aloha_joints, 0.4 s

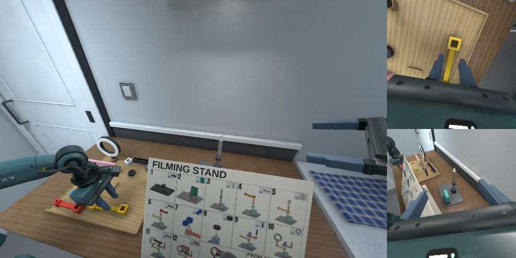R joints 29 45 11 126 -83 82 -26, 417 -207 351, 47 80 -37, 88 -42 21, 110. L joints 89 96 -106 127 -92 70 -53, 298 363 73, 3 -18 -98, -99 -11 -1, 32. Torso joints 491. Base. Camera 117 20 531, 83 19 -53, 22 -97 0
[1.559, 1.677, -1.855, 2.223, -1.610, 1.220, -0.933, 0.29, 0.514, 0.786, 0.192, 2.196, -1.453, 1.438, -0.454, 1.00, 0.491, 0.000, 0.000, 0.000]

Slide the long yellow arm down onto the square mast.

[1.518, 1.652, -1.886, 2.211, -1.658, 1.162, -0.905, 0.29, 0.514, 0.786, 0.192, 2.196, -1.453, 1.438, -0.454, 1.00, 0.491, 0.000, 0.000, 0.000]
